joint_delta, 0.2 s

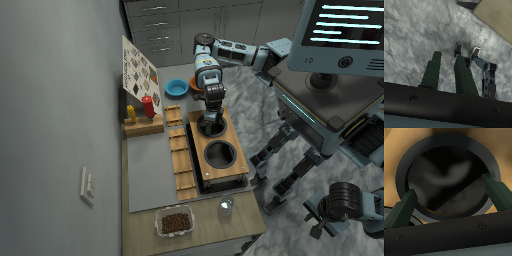R joints 125 52 -92 122 -84 90 -59, 423 -213 966, 0 1 -100, -78 -63 -1, 99. L joints 153 68 -110 119 109 -96 50, 411 335 1052, 0 0 -100, 0 -100 0, 22. Torso joints 404. Base. Camera 834 319 1858, -29 -51 -81, -86 52 -2

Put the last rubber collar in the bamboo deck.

R495500497501493496501511
